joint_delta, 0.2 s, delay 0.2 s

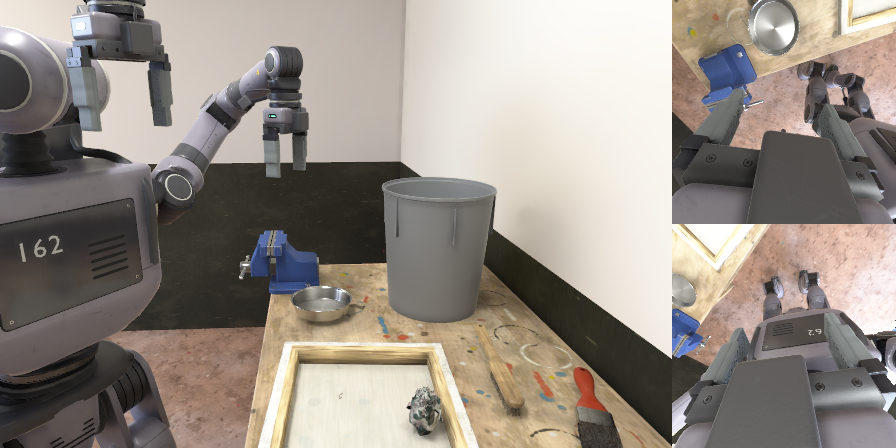R joints 155 -2 -100 61 154 -110 70, 278 27 460, 0 0 -100, 0 -100 0, 94. L joints 33 125 0 112 -46 109 -154, 231 418 342, 0 0 -100, 11 -99 0, 94. Torso joints 388. Camera 842 -364 494, -51 82 -27, 85 53 0

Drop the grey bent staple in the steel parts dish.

R500499500499500499500500 L696472196602367424484460
